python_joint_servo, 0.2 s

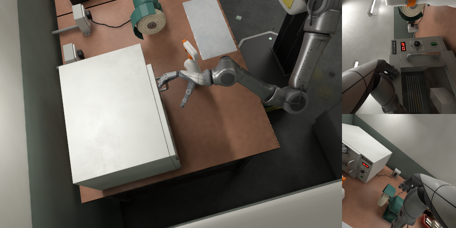R joints 106 59 -63 99 -96 93 -116, 570 -96 1191, 0 0 -100, 100 0 0, 104, tips 9 -10 133, 25 112 135, 7 113 135, -11 113 131. L joints 25 46 -12 116 21 -49 -26, 732 367 1005, 80 37 -46, -53 80 -29, 104, tips 9 10 133, 25 -112 135, 7 -109 135, -9 -105 132. Torso joints 637. Camera 748 839 2015, 1 -36 -93, -96 25 -11
right.servo_j([1.849, 1.022, -1.094, 1.735, -1.684, 1.631, -2.024])
right.gripper.move(0.104)
right.move_thumb(0.009, -0.010, 0.133)
right.move_index(0.025, 0.112, 0.135)
right.move_middle(0.007, 0.113, 0.135)
right.move_ring(-0.011, 0.113, 0.131)
left.servo_j([0.437, 0.795, -0.210, 2.017, 0.375, -0.863, -0.462])
left.gripper.move(0.104)
left.move_thumb(0.009, 0.010, 0.133)
left.move_index(0.025, -0.112, 0.135)
left.move_middle(0.007, -0.109, 0.135)
left.move_ring(-0.009, -0.105, 0.132)
torso.move(0.637)

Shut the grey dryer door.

right.servo_j([1.846, 1.020, -1.095, 1.730, -1.685, 1.628, -2.028])
left.servo_j([0.455, 0.791, -0.216, 2.012, 0.367, -0.911, -0.441])
left.move_middle(0.004, -0.119, 0.134)
left.move_ring(-0.016, -0.125, 0.128)
